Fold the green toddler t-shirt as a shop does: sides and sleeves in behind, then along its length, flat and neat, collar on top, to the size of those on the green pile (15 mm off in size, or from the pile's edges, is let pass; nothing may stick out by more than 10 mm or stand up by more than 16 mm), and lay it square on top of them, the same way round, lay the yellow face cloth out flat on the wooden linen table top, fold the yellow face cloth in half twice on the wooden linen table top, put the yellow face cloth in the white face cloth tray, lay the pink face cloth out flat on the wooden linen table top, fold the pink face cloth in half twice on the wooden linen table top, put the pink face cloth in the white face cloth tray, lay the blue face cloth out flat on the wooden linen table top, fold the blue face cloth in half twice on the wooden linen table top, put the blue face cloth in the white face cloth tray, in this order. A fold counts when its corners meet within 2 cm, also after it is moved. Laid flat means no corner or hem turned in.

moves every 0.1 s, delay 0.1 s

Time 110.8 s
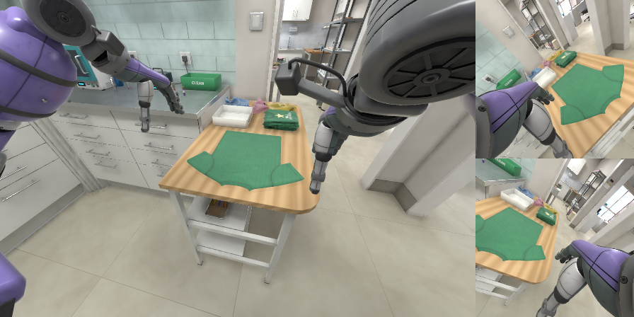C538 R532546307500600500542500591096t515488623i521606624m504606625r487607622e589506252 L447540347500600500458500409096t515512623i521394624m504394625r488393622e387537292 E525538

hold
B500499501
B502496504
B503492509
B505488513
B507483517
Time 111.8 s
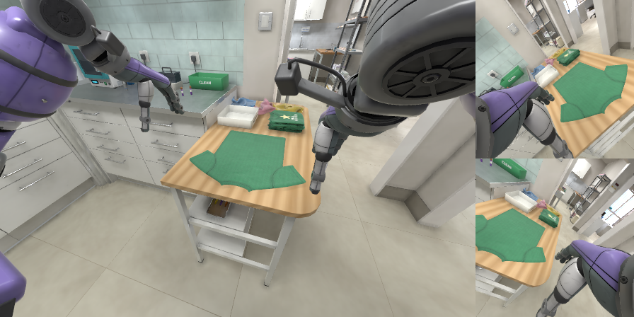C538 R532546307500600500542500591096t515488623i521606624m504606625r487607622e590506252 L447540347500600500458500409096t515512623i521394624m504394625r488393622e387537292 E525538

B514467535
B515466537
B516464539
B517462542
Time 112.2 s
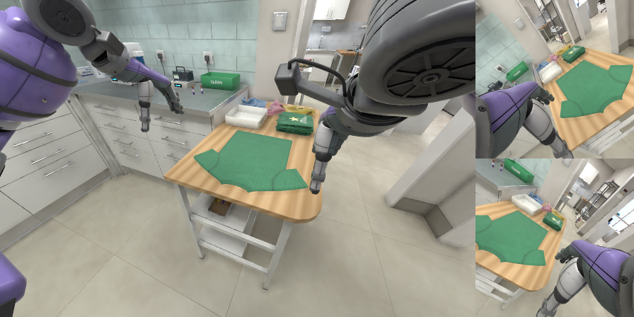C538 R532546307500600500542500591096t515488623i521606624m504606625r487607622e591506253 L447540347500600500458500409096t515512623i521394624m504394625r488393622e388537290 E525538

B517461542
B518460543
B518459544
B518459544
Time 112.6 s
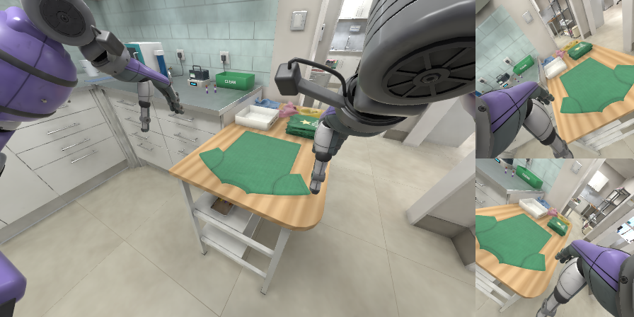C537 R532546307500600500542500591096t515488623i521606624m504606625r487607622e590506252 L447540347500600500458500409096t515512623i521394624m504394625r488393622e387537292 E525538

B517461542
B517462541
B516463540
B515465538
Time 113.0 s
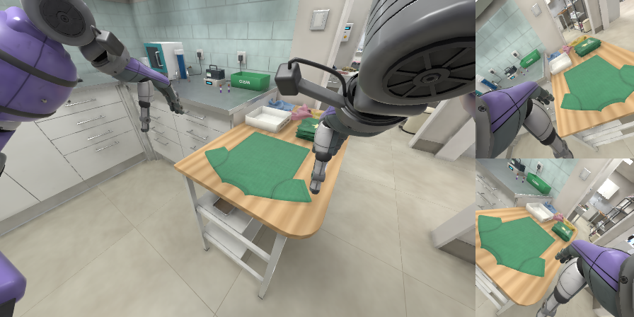C537 R532546307500600500542500591096t515488623i521606624m504606625r487607622e590506252 L447540347500600500458500409096t515512623i521394624m504394625r488393622e387537292 E525538

B514467536
B513470533
B512473529
B510476525
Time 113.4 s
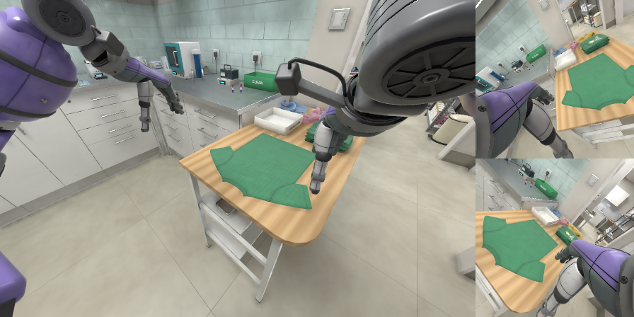C537 R532546307500600500542500591096t515488623i521606624m504606625r487607622e589506252 L447540347500600500458500409096t515512623i521394624m504394625r488393622e387537292 E525538

B508479522
B507483519
B505487514
B504492509
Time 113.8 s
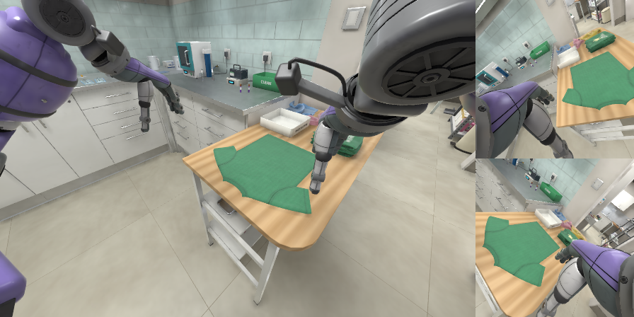C537 R531546307500600500542500591096t515488623i521606624m504606625r487607622e589506252 L447540347500600500458500409096t515512623i521394624m504394625r488393622e387537292 E525538

B502496505
hold
hold
hold
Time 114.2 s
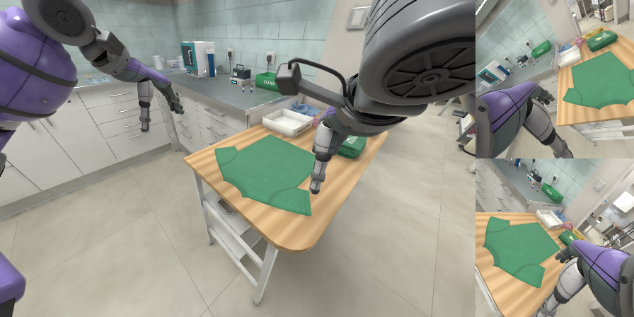C538 R532546307500600500542500591096t515488623i521606624m504606625r487607622e589506252 L447540347500600500458500409096t515512623i521394624m504394625r488393622e387537292 E525538

hold
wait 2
B501498502
B502496504
B503493507
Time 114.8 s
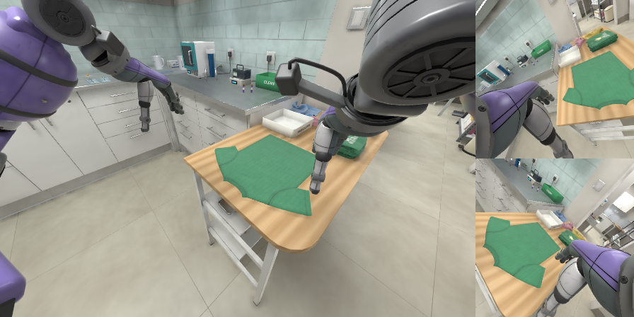C538 R532546307500600500542500591096t515488623i521606624m504606625r487607622e590506252 L447540347500600500458500409096t515512623i521394624m504394625r488393622e388537292 E525538

B503491509
B504488512
B505486513
B506484515
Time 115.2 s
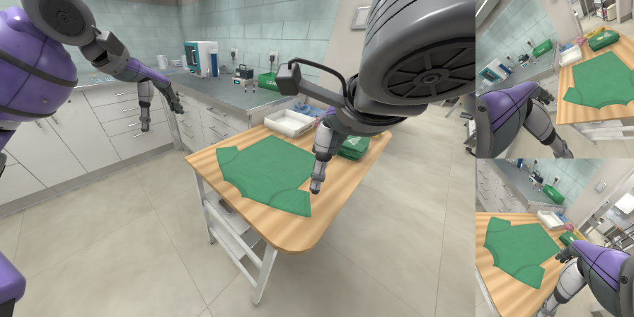C537 R532546307500600500542500591096t515488623i521606624m504606625r487607622e590506252 L447540347500600500458500409096t515512623i521394624m504394625r488393622e388537291 E525538

B507483517
B508481520
B508478522
B509476524
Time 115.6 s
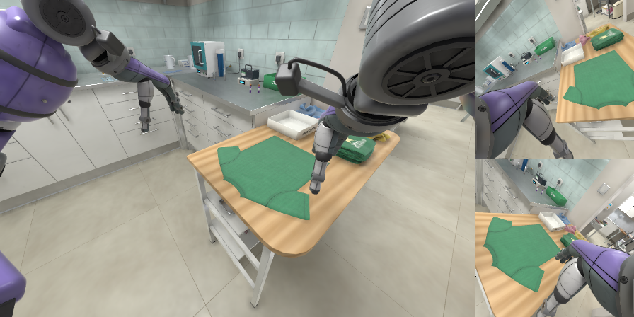C538 R532546307500600500542500591096t515488623i521606624m504606625r487607622e590506252 L447540347500600500458500409096t515512623i521394624m504394625r488393622e387537292 E525538

B510474525
B511473527
B512471529
B512469531
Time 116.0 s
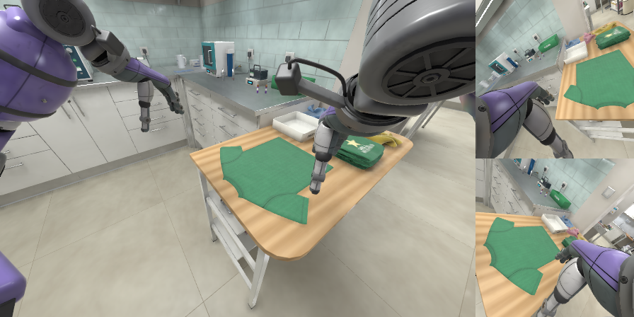C538 R532546307500600500542500591096t515488623i521606624m504606625r487607622e589506252 L447540347500600500458500409096t515512623i521394624m504394625r488393622e387537292 E525538

B513468532
B513467533
B514466535
B515464536
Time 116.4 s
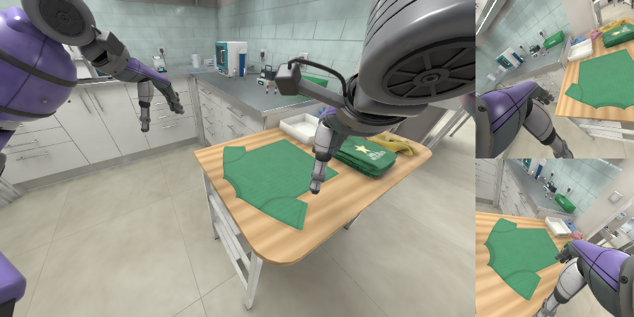C537 R532546307500600500542500591096t515488623i521606624m504606625r487607622e589506252 L447540347500600500458500409096t515512623i521394624m504394625r488393622e387537292 E525538

B516462538
B516461539
B516460540
B516460540
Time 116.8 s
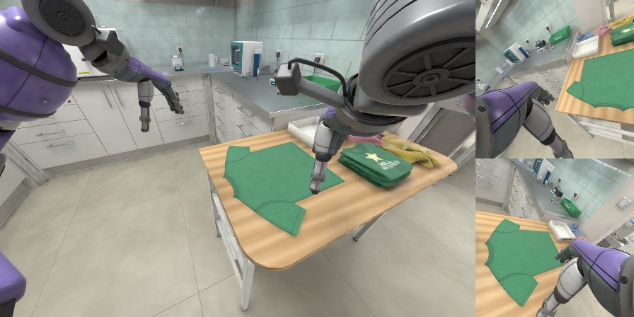C538 R532546307500600500542500591096t515488623i521606624m504606625r487607622e589506252 L447540347500600500458500409096t515512623i521394624m504394625r488393622e387537292 E525538

B517459541
B517458542
B518457543
B517458542
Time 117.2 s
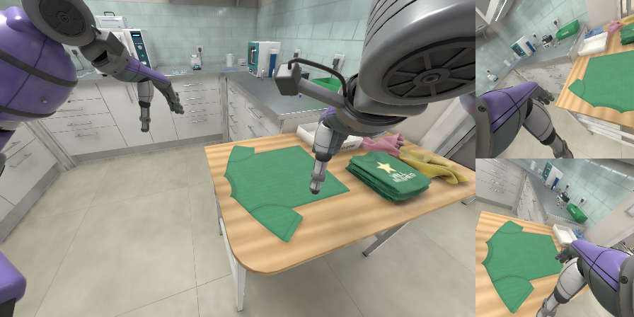C538 R532546307500600500542500591096t515488623i521606624m504606625r487607622e590506252 L447540347500600500458500409096t515512623i521394624m504394625r488393622e387537292 E525538

B517458542
B517458542
B518457543
B518457543
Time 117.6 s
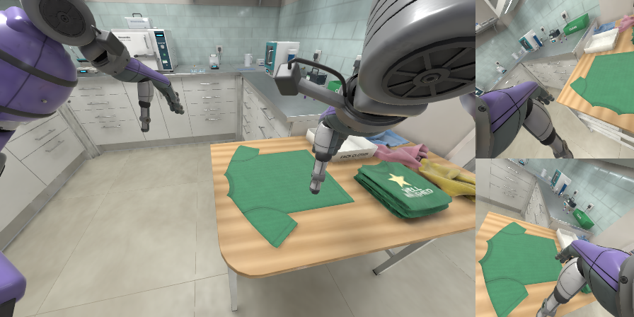C538 R532546307500600500542500591096t515488623i521606624m504606625r487607622e590506252 L447540347500600500458500409096t515512623i521394624m504394625r488393622e387537292 E525538

B518457543
B517458542
B517458542
B517459541
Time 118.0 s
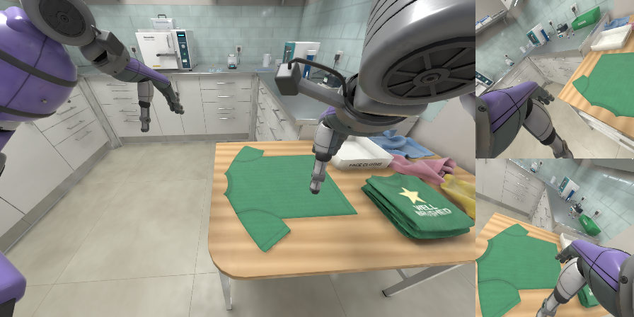C538 R532546307500600500542500591096t515488623i521606624m504606625r487607622e591506253 L447540347500600500458500409096t515512623i521394624m504394625r488393622e389537290 E525538

B516461539
B516461539
B516461539
B515463537
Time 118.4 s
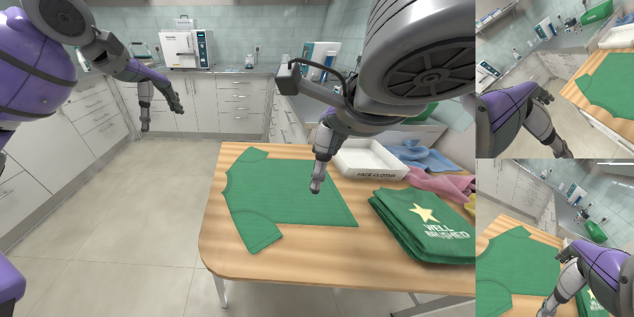C538 R532546307500600500542500591096t515488623i521606624m504606625r487607622e590506252 L447540347500600500458500409096t515512623i521394624m504394625r488393622e388537292 E525538

B515464537
B514465535
B513466533
B513468531
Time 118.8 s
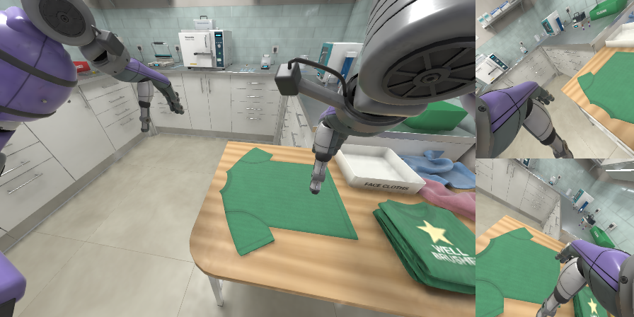C538 R531546307500600500542500591096t515488623i521606624m504606625r487607622e591506253 L447540347500600500458500409096t515512623i521394624m504394625r488393622e388537291 E525538

B513469531
B512471530
B510473528
B510474526
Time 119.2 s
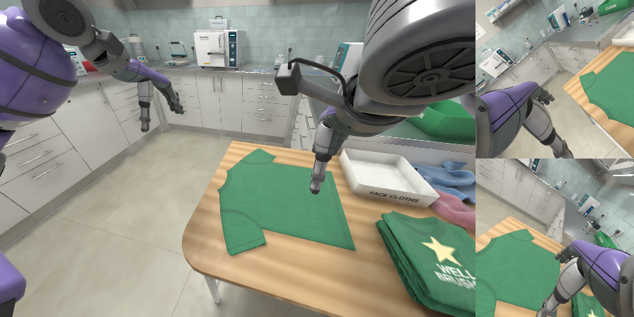C538 R531546307500600500542500591096t515488623i521606624m504606625r487607622e589506252 L447540347500600500458500409096t515512623i521394624m504394625r488393622e387537292 E525538

B509477523
B509479521
B508480519
B507482517
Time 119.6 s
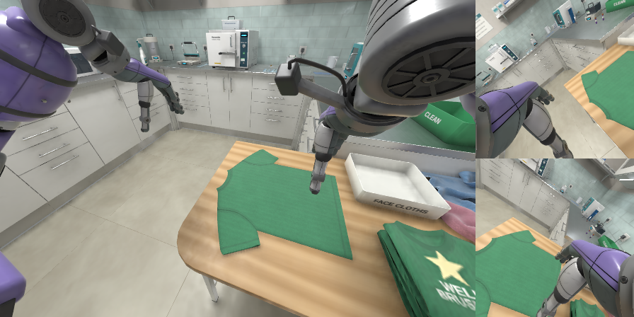C538 R532546307500600500542500591096t515488623i521606624m504606625r487607622e589506252 L447540347500600500458500409096t515512623i521394624m504394625r488393622e387537292 E525538

B505484515
B505487514
B504489511
B503492509
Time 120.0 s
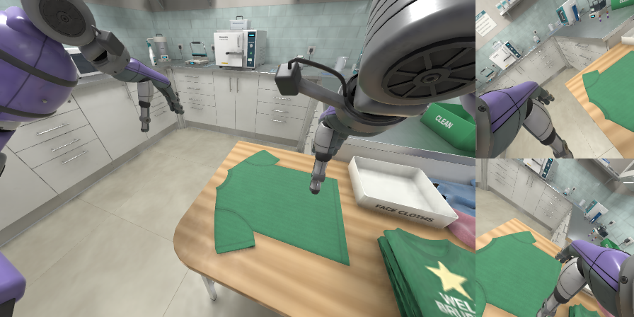C537 R532546307500600500542500591096t515488623i521606624m504606625r487607622e589506252 L447540347500600500458500409096t515512623i521394624m504394625r488393622e387537292 E525538

B502493506
B502495505
hold
hold
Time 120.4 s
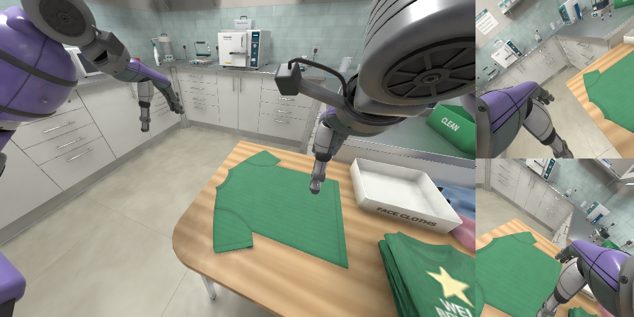C537 R532546307500600500542500591096t515488623i521606624m504606625r487607622e589506252 L447540347500600500458500409096t515512623i521394624m504394625r488393622e387537292 E525538

hold
hold
hold
hold
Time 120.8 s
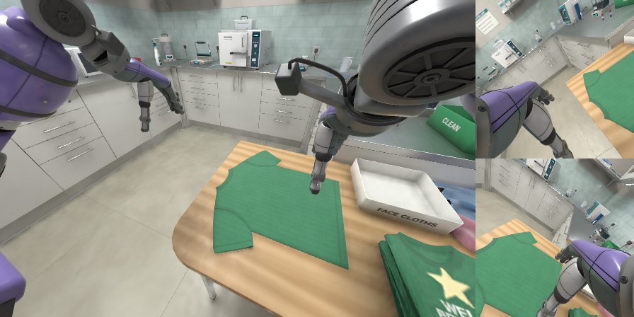C538 R532546307500600500542500591096t515488623i521606624m504606625r487607622e590506252 L447540347500600500458500409096t515512623i521394624m504394625r488393622e387537292 E525538

hold
E499500
E486508
E459523
E429540
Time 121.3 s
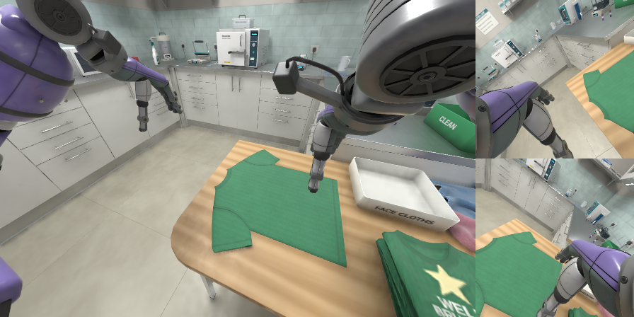C539 R528545309500600500538500592096t515488623i521606624m504606625r487607622e588505256 L441539345500600500462500407096t515512623i521394624m504394625r488393622e385537287 E522539

E411550
E414548
E439534
hold
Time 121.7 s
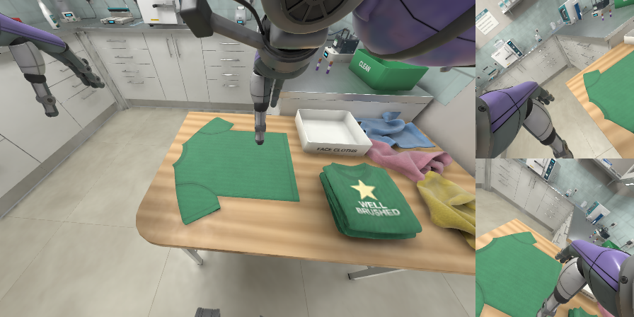C549 R502542317500600500508500600096t515488623i521606624m504606625r487607622e575502286 L408536325500600500492500400096t515512623i521394624m504394625r488393622e372533253 E504549

hold
hold
hold
hold
hold
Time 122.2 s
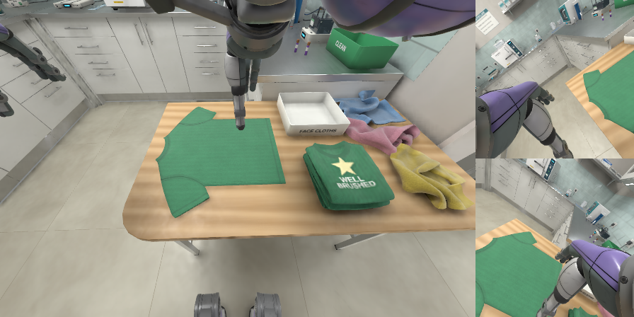C551 R495541318500600500501500600096t515488623i521606624m504606625r487607622e571501293 L402535319500600500500500400096t515512623i521394624m504394625r488393622e371532245 E500552

R502500500500497500500r500499500 L505500499500503500500r500501500
R503500499500494500500t500502501i500498501m500498500r500498500 L509500498500506500500t500498501i500502501m500502500r500502500
R505501499500491500500t500505501 L513501497500508500500t500495501
R506501499500490500500t500502501r500498500 L515502496500509500500t500498501m500502500r500502500
R506502499500489500500t500505501i500496501m500498500 L517503495500511500500t500495501i500504501m500502500r500502500
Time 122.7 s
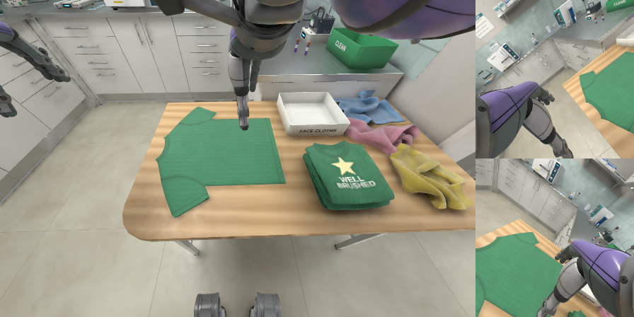C551 R496541318500600500493500600096t515490624i521604625m504605625r488605622e574502292 L405535319500600500493500400096t515510624i521396625m504395625r488395622e371533245 E500552

R506502499500488500500t500502501i500497501m500497500r500498500 L518504495500512500500t500498501i500503501m500503500r500502500
R507504499500487500500t500503501m500499500r500498500 L519506494500513500500t500497501m500501500r500502500
R508505499500486500500t500508502i500496501m500498500r500496500 L520507494500513500500t500492502i500504501m500502500r500504500
R508506498500485500500t500501500i500498500m500499500 L520509493500514500500t500499500i500502500m500501500r500503500
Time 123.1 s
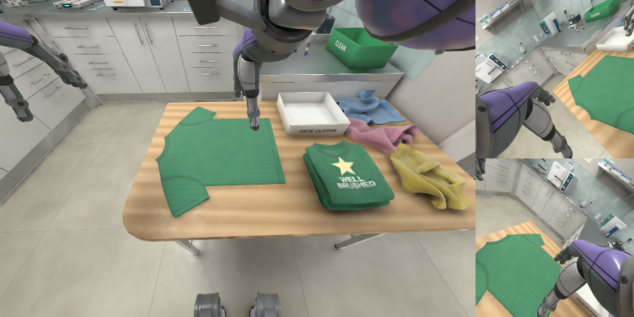C551 R499542318500600500476500597093t515494625i521601626m504602625r488603622e580505289 L412537317500600500477500403093t515506625i521399626m504398625r488397622e371534246 E500552

R508507498500485500500t500506501i500497500m500497500r500496500 L521511493500515499500t500494501i500503500m500503500r500504500
R509509498500484500500t500496499i500502499r500498500 L522513492499516499500t500504499i500498499r500502500
R509510498500483500500t500500499i500498499m500495500r500496500e519512489 L522514492499516500500t500500499i500502499m500505500r500504500
R510512498500483500500i500497500m500495500e519512488 L523517491500516500500i500503499m500505500
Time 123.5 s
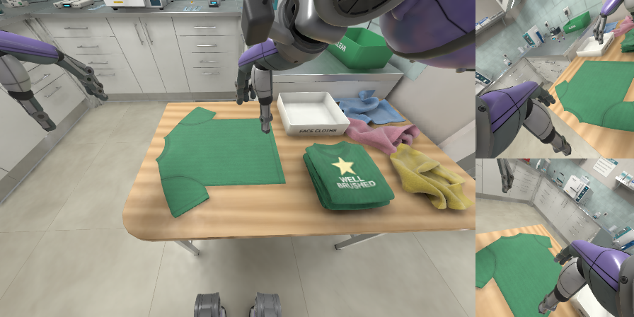C551 R502545317500600500456500590085t515499626i521598626m504600625r488598622e588511286 L420541314500600500457500410086t515501626i521402626m504400625r488402622e371536245 E500552

R510513498500483500500i500496500m500495500r500496500e518514488 L523519490500517500500i500504500m500505500r500504500
R509515497499483500500t500502499i500496500m500496500e517515489 L522520490500517500500t500497499i500504500m500504500r500503500
R509515498499482500500t500503500i500498500m500499500r500496500e515514488 L523521490500517500500t500496500i500505500m500505500r500504500
R509516498500482500500t500517501i500492501m500495500 L522521491500517499500t499496500
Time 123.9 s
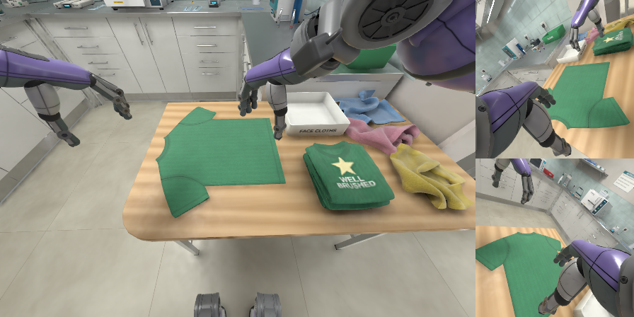C551 R507551316500600500433500574079t515499624i521593626m504594625r488594622e596517280 L431549309499600500435500424079t516500624i521407625m504407625r488407622e372541246 E500552

R510518497500482500500t500504500i500497500m500495500r500496500 L522524490499517499500t500491501i500505501m500503500r500504500
R510520497500482500500t500502499i500498499m500495500 L522525490499517500500t500480500i500511501m500506500
R509520497500482501500t500499499i500499499m500496500r500496500 L522525489500517500500t500498500i500504500m500504500r500504500
R509521497500482500500t500502500i500499500m500499500 L521526489500517500500t500503499i500498499m500501500
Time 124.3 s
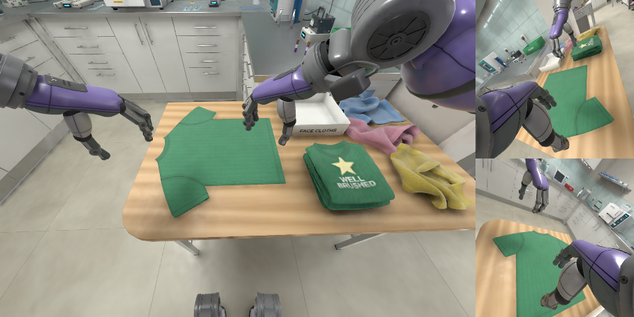C551 R510557315500600500418500558067t515506625i521589626m504589625r488590622e600522277 L439558306500600500421500439063t515490625i521414626m504411625r488410621e374546247 E500552

R509520497500483500500t500511500i500494500m500496500r500496500 L520526490500516500500t500504499i500499499m500503500r500504500
R509520497500484500500t500502500i500497500m500498500r500498500 L518524491500515500500
R508521497500484500500t500505500i500497500m500498500r500496500 L518524490500515500500
R508521497500485500500t500513499i500492500m500494500 L517523490500515500500t500497500i500502500r500503500
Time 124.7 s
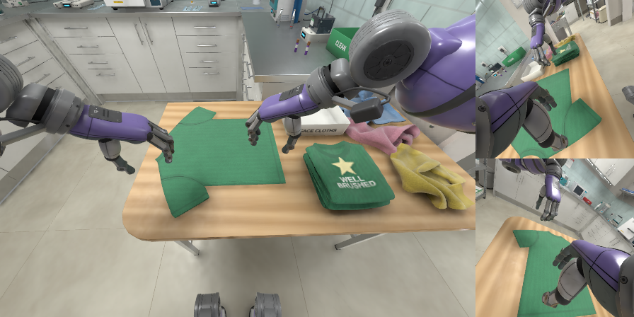C551 R514566313500600500407500536057t515513624i521584625m504585625r488586622e603527274 L447568301500600500409500459061t515491624i521415625m504415625r488415621e376552248 E500552

R507523497500485500500t500502500i500495500m500495500r500496500 L517525490500514500500t500490500i500506500m500502500r500505500
R507527496500486500500t500501500i500499500m500499500r500497500e501509497 L515526492500513500500t500496500i500504500m500504500
R506531496500487499500t500496500i500499500m500498500 L513527492500512499500t500491500i500505500r500504500
R506532495500489500500t500502500i500498500m500499500r500497500 L512528492500511499500t499500500i500502500m500502500
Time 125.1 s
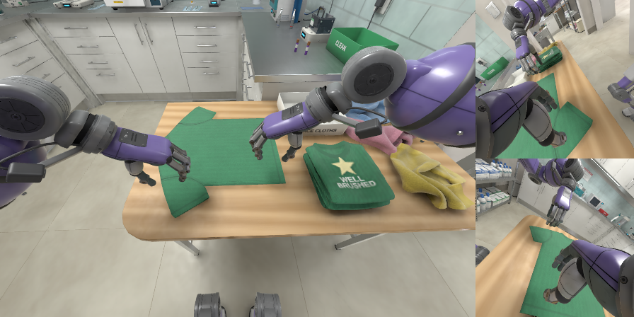C551 R517577312500600500401500514049t515517624i521580625m504582625r488581622e604533272 L454580297500600500402500481050t515484624i521420625m504419625r488420622e380560250 E500552

R505532495500490500500t500508499i500494499m500497499r500496500 L511527492500510500500t500501500i500500501m500501500r500503500
R505529495500491500500t500501500i500498500m500496500 L509523493500509500500t500495500i500504500m500503500
R503525496500492500500t500505500i500497500m500497500 L507520494500507500500t500499500i500502500m500502500
R502515498500495500500t500496500i500501500 L504512496500504500500t500497500i500502500
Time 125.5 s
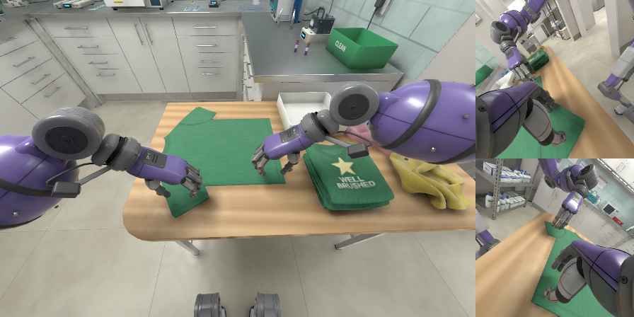C551 R519589310500600500400500501041t515521624i521576625m504578625r488578622e604538271 L458590294500600500400500493046t515482624i521422626m504421625r488422622e382564249 E500552

Rt500497500 Lt500503500m500502500
Ri500501500
hold
R500500500
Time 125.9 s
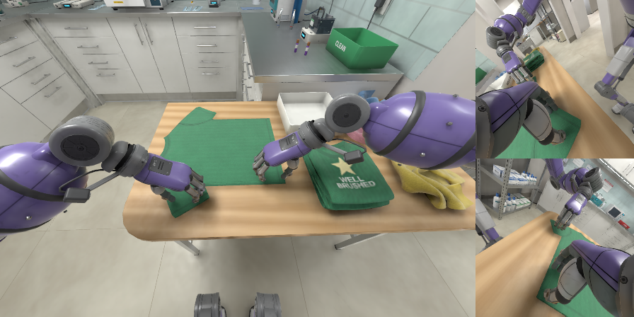C551 R519593310500600500400500496044t515518624i521576625m504577625r488577622e603539271 L459593293500600500400500497044t515482624i521424626m504423625r488423622e383566249 E500552

R500501500500500501500 L500501500500500499500
R500503500500500503500 L500502500500500497500
R500503500 L500503500
R500504500 L499503500
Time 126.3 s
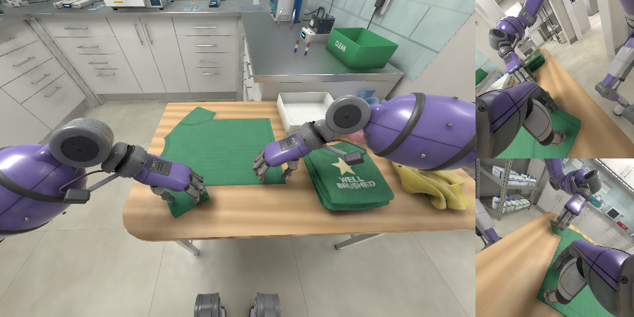C551 R519593310498600500400498496044t515518624i521576625m504577625r488577622e604540271 L459593293503600500400503497044t515483624i521424626m504424625r488423622e383566248 E500552

R500503500 L500503500
R500504500 L500503500
R500503500 L500503500
R500504500 L500503500
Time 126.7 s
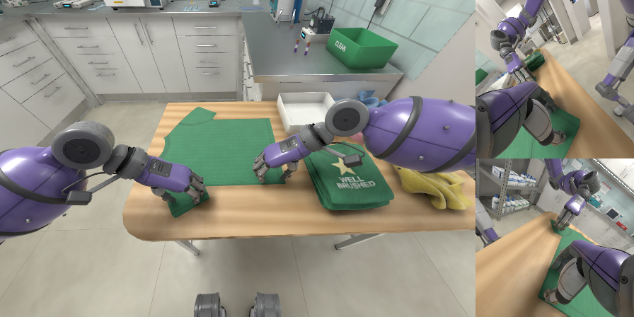C551 R519595310497600500400497496044t515518624i521576625m504577625r488577622e604541270 L459594293503600500400503497044t515483624i521424626m504424625r488423622e383566247 E500552

R500503500 L500503500
R500504500 L500503500
R500504500 L500503500
R500504500 L500503500
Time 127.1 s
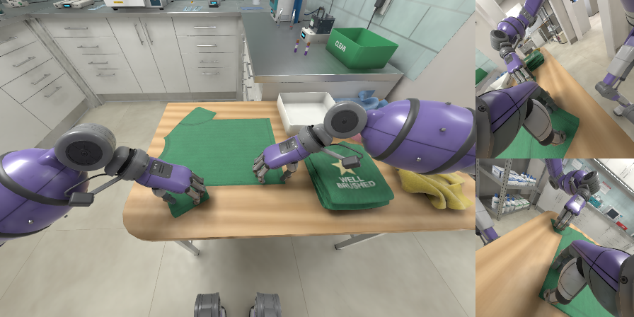C551 R519596310497600500400497496044t515517624i521576625m504577625r488577622e604541270 L459596294503600500400503497044t515483624i521424626m504424625r488423622e383567247 E500552

L500504500
hold
Rt500500501 L500503500
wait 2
Rt500503500i500499500r500496500 L501503501t500497500i500502500m500501500r500505500
R499504500t500511498i500494499m500497499r500494500 L502503501t501491499i500506499m500502499r500507500
R498503500t501521496i500489499m500494499 Lt501482497i500511498m500505499
